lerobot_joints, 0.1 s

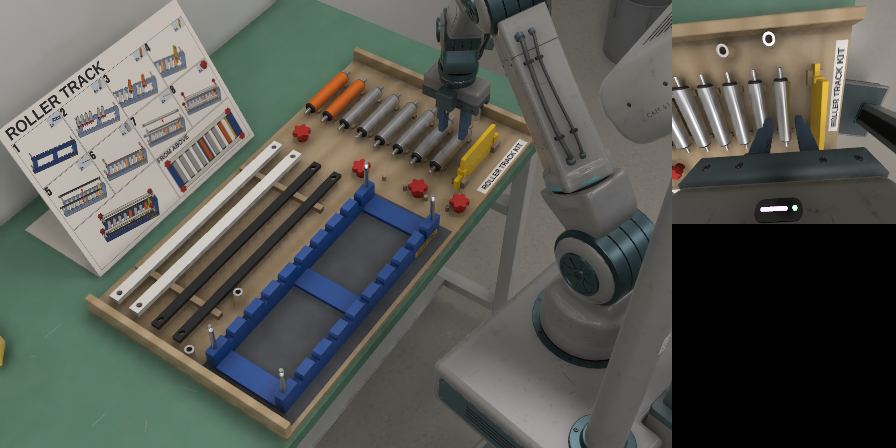R joints 4 37 -24 109 23 39 36, 503 -190 896, 0 0 -100, -98 -21 0, 31. Torso joints 538. Base. Camera -303 790 2088, 50 -42 -76, -68 -73 -4
{"j1.pos": 4.5, "j2.pos": 36.8, "j3.pos": -24.0, "j4.pos": 109.4, "j5.pos": 22.9, "j6.pos": 38.8, "j7.pos": 35.7, "grip.pos": 28, "t1.pos": 537.8, "forward.pos": 0.0, "left.pos": 0.0, "turn_left.pos": 0.0}

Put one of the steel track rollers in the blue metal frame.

{"j1.pos": 4.8, "j2.pos": 37.0, "j3.pos": -23.8, "j4.pos": 109.6, "j5.pos": 23.4, "j6.pos": 38.2, "j7.pos": 35.6, "grip.pos": 28, "t1.pos": 537.8, "forward.pos": 0.0, "left.pos": 0.0, "turn_left.pos": 0.0}
